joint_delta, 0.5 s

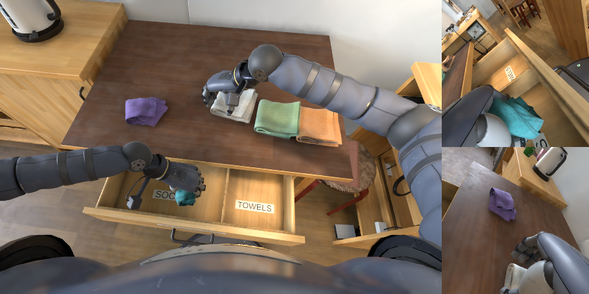R joints 60 28 -72 99 60 -59 8, 519 6 886, -1 1 -100, 53 85 0, 50, tips 15 14 125, 21 79 125, 4 79 125, -13 80 122, -28 82 109. L joints 41 51 -87 115 72 -42 -42, 304 98 739, -1 -1 -100, 13 99 -1, 22, tips 15 -26 125, 21 -63 125, 4 -63 125, -13 -58 122, -28 -59 109. Torso joints 704. Base. Head 0 62. Camera 115 0 1396, 47 0 -88, 0 -100 0

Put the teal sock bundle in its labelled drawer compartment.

R500500500500500500500501t500499500i500500500r500500500l500500500 L469473488433503537452498t499498499i500501500m500500500r500501500l500499500
